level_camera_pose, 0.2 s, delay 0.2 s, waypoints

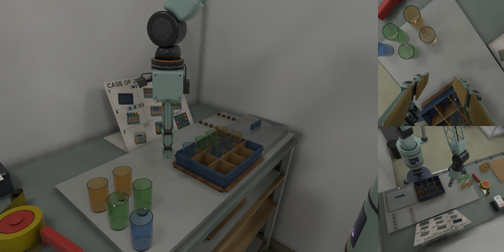R -47 368 681, 2 100 1, -9 -1 100, 76. Camera 1363, 2 40 91, 100 -5 0
R488592420502600501491499600076

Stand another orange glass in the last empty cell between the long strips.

R467592407500600500491500600076
